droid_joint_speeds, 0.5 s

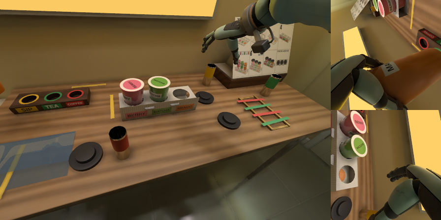R joints 148 94 -114 108 110 -66 20, 556 -315 274, 30 -33 -90, 82 57 6, 81, tips 13 -14 101, 17 92 102, 3 93 104. L joints 114 97 -89 101 114 -30 -61, 637 344 271, 85 22 -47, -25 97 -1, 78, tips 13 6 104, 19 -84 106, 4 -84 105. Torso joints 163. Base. Head -17 31. Camera 199 -19 431, 68 -26 -69, -29 -95 7

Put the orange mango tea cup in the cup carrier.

[0.04, -0.02, 0.01, 0.04, -0.01, -0.04, 0.08, 0.00, 0.000, 0.000, 0.000, 0.000, 0.000, 0.000, 0.000, 0.000, 0.000, -0.03, 0.05, 0.01, 0.01, 0.08, 0.02, -0.10, 0.22, 0.000, 0.000, 0.000, 0.000, 0.000, 0.000, 0.000, 0.000, 0.000, 0.000, 0.083, -0.201, -0.004, 0.00, 0.00]
